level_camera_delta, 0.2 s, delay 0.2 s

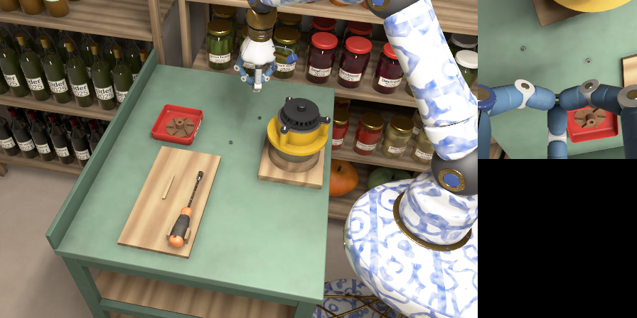R 65 704 915, -1 100 1, -84 -1 -53, 5, tips 0 -11 132, 9 5 132, -9 5 132. Base. Camera 879, 2 73 68, 100 -3 0

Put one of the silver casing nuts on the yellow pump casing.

R560454461499529499495t500502499i496499498m503498498 B500500500
